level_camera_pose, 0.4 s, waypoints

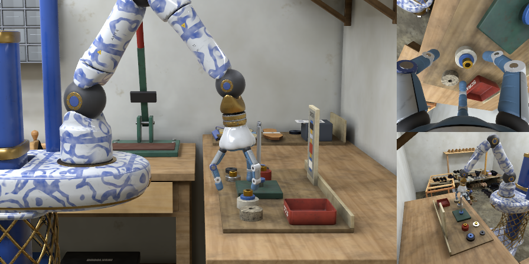R 110 377 1507, 12 99 1, 99 -12 5, 88, tips 0 -57 147, 43 25 147, -43 25 147. Base. Camera 457, 0 16 99, 100 0 0
R528594627512599501599488505088t500500500i500500500m500500500 B500500500

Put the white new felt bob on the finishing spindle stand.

R527595627514599501599486505075t500508500i490494499m510494499
